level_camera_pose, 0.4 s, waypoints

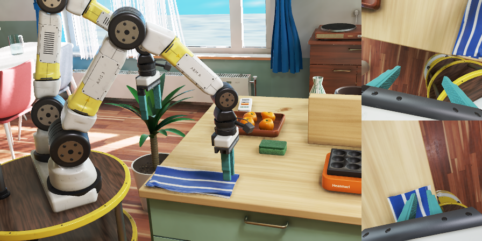R 96 740 1398, 1 100 -1, -37 0 -93, 26. L -160 641 1761, 0 100 0, -37 0 -93, 110. Camera 812, -3 36 93, 100 8 0
R524685600501600499463500407026 L460660690500600500463500407110

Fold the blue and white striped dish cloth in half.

R522685596500600500462500408026
